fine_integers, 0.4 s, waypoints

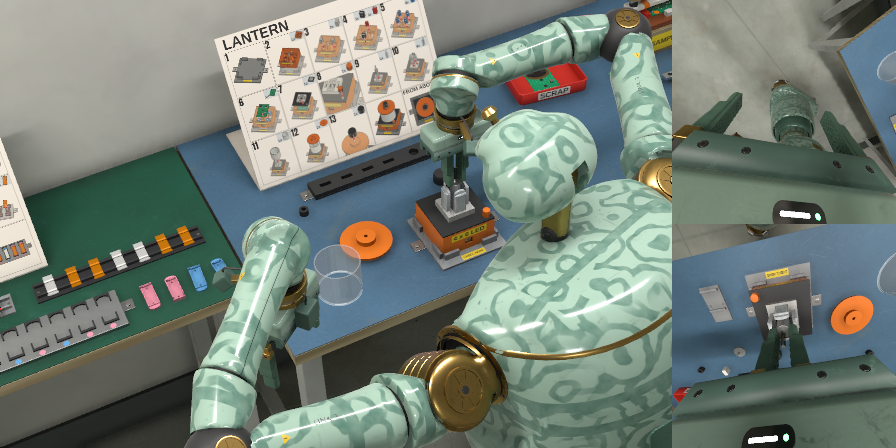R 476 -190 141, 0 0 -100, 28 96 0, 14. L 350 299 217, 0 0 -100, 32 -95 0, 110. Base. Camera -481 890 1471, 54 -46 -71, -69 -72 -7
47553,-18983,14052,-4416,-31072,-60,1447,35006,29881,21723,30964,5153,0,11000,0,0,0

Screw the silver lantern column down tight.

47524,-19014,14039,-4071,-31090,-49,47,35000,29862,21734,30963,5153,3,11000,-2,2,0
